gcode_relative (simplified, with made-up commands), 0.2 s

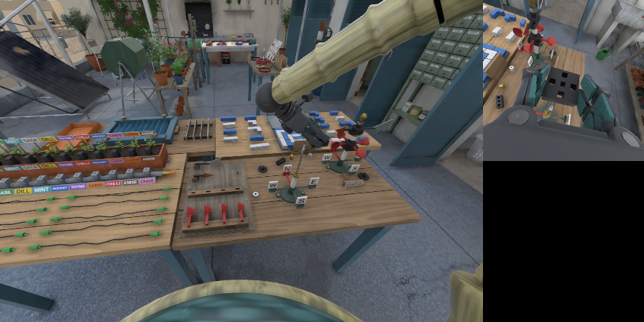R 658 -260 337, 10 -79 -61, -99 -12 0, 57. Base. Camera 134 0 677, 75 0 -66, 1 -100 0

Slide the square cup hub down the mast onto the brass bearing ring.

G91 G1 X1.5 Y14.2 Z-0.3 A-0.5 B0.0 C0.0 S50.3
